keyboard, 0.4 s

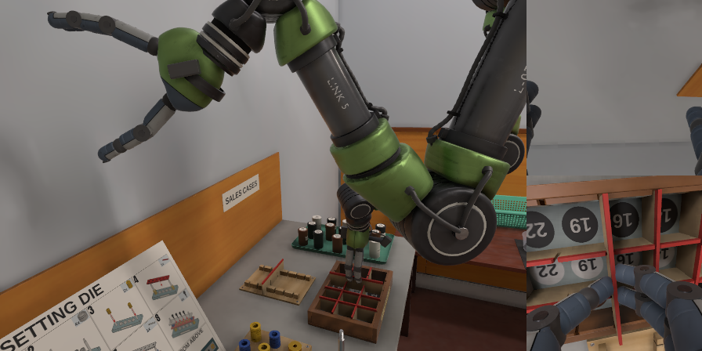R 219 537 829, -9 99 -13, -45 -16 -88, 0, tips 0 -8 144, 12 7 146, -12 7 146. L -198 3 408, -99 13 -3, 13 99 0, 126, tips 0 75 145, 12 -74 147, -12 -74 147. Base. Camera 604, -2 28 96, 100 6 0

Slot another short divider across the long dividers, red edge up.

R> d2 f2
